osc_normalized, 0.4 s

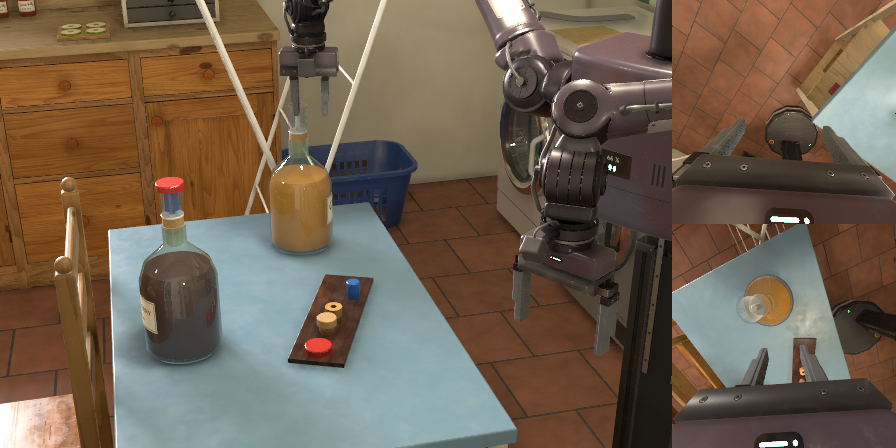R 204 -668 326, 0 0 -100, -64 77 0, 45. L 499 115 275, 0 0 -100, 0 -100 0, 110. Base. Camera 1452 693 919, -63 -65 -42, -71 70 -2

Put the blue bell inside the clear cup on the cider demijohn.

[0.209, 0.494, -0.288, 0.000, 0.000, 0.000, 0.19, 0.000, -0.003, 0.000, 0.000, 0.000, 0.000, -1.00, 0.000, 0.000, 0.000]
